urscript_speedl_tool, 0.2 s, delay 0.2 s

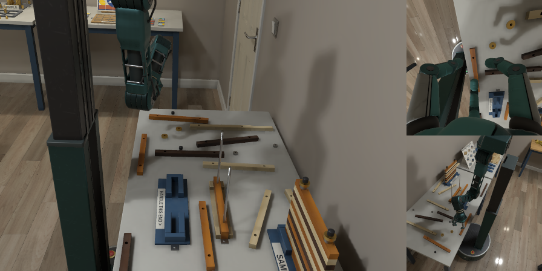R -192 675 1461, 0 100 0, 84 0 -54, 50, tips 0 -33 153, 29 16 152, -28 16 152. Base. Camera 864, 3 50 87, 100 -6 0

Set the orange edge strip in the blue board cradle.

speedl(in_tool([-0.013, 0.038, 0.000, 0.00, 0.00, 0.17]), a=5)
rq_move(169)
set_thumb([0.000, 0.000, 0.000])
set_index([0.000, 0.000, 0.000])
set_middle([0.000, 0.000, 0.000])
set_base([0.000, 0.000, 0.00])
